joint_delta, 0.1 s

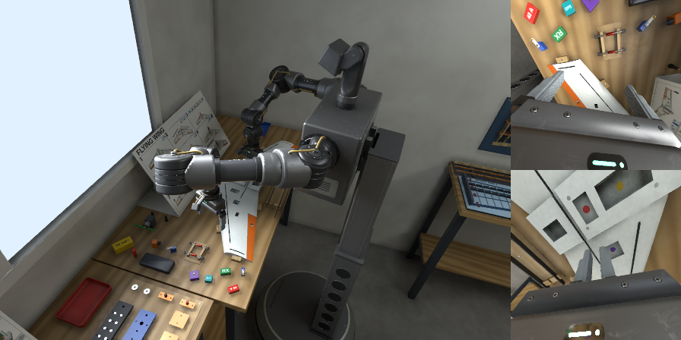R joints 85 23 -123 98 -55 -10 -98, 477 -195 71, 1 2 -100, 99 -15 1, 15. L joints 98 43 -122 127 -66 -10 65, 399 293 180, 0 0 -100, 97 -26 0, 110. Torso joints 914. Base. Camera -103 1012 1116, 33 -71 -62, -89 -45 4

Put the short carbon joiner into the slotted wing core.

R489470501589479442551500 L500500500501500500501500 B500500500
